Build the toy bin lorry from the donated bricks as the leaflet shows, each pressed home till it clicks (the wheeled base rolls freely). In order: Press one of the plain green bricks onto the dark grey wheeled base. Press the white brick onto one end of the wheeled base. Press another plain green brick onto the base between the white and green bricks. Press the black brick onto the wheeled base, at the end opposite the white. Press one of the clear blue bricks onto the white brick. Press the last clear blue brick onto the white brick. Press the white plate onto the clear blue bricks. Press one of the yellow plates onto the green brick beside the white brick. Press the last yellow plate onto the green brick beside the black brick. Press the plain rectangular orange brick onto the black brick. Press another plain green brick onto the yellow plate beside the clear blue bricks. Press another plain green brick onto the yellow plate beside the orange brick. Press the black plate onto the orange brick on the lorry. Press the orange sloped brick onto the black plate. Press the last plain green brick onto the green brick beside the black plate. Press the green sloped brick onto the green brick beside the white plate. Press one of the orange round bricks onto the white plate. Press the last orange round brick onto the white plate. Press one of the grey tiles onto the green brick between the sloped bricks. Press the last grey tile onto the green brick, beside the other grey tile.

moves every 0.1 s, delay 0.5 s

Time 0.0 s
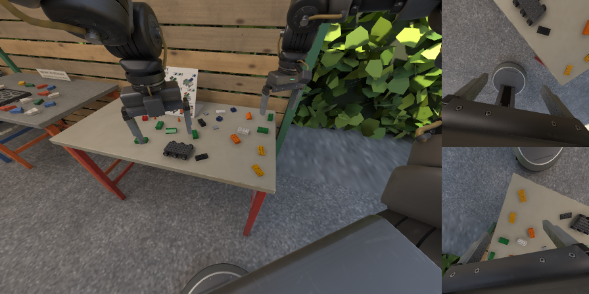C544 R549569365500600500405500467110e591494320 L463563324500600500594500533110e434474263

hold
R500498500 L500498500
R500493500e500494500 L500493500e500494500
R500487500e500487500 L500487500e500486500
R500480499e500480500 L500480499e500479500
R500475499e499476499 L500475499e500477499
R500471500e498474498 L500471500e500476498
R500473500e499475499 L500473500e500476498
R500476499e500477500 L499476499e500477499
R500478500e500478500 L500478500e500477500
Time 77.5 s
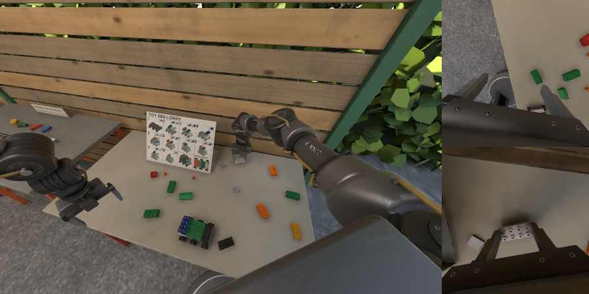C544 R528672397500600500600500508062e550574347 L394634304500600500563501578110e360531265

R466494451499483500500
R466494452499483500500
R467494452500482500500e478492500
R467494452500482500500
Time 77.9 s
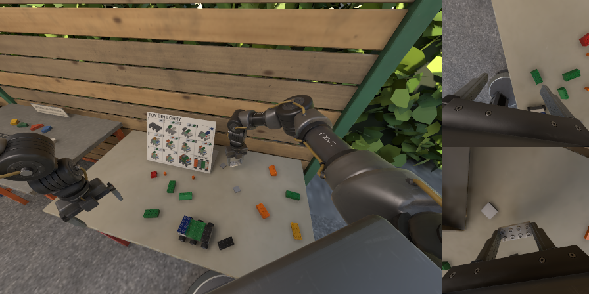C544 R516664379500600501595500532062e558562349 L394634304500600500563501578110e360531265

R466494451499482500500
R466493452499482500500
R467494452499482500500
R467494451500483500500
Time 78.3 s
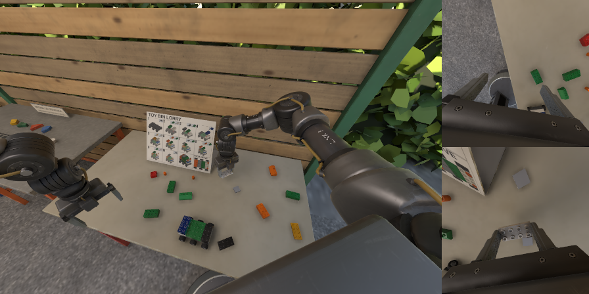C544 R504662363500600500586500550062e555561349 L393634304500600500563501578110e360531265

R466494451500483500500
R466494451500482500500
R466494452500482500500
R467494452500482500500
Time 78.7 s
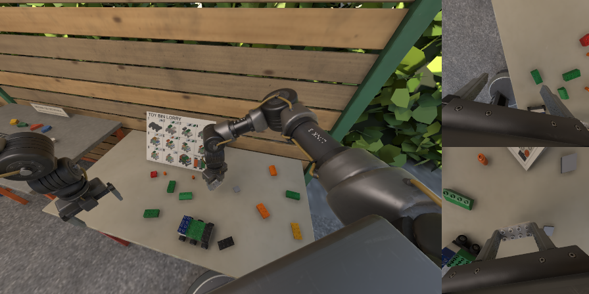C544 R489659342500600500569500572062e541558348 L394633304500600500563501578110e360531265

R469495455499484500500
R472497460499486500500
R477501466500488500500e468501482
R482504474500491500500e474502484
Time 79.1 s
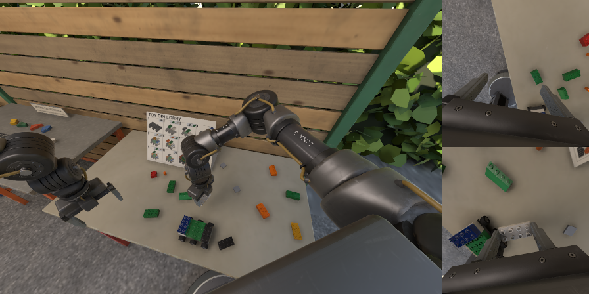C544 R478657325500600500553500585062e529558345 L394633304500600500563501578110e360531265

R488505482500494500500e481502488
R493505489
R497503495
hold
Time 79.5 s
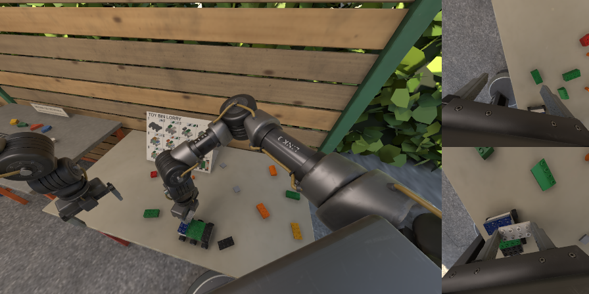C544 R466655309500600500534500594062e513558338 L394633304500600500563501578110e360531265

hold
hold
hold
hold
